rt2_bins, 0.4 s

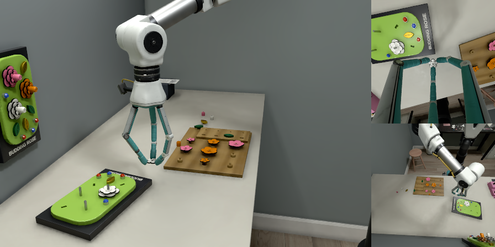R 546 -112 863, -1 -1 -100, -76 -65 1, 22, tips 0 -17 199, 14 9 199, -15 9 200. Base. Camera 243 655 1260, 25 -90 -35, -96 -27 -1

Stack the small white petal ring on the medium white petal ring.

0 169 179 124 129 128 146 245 128 128 128 128 128 128 128 128 128 128 128 128
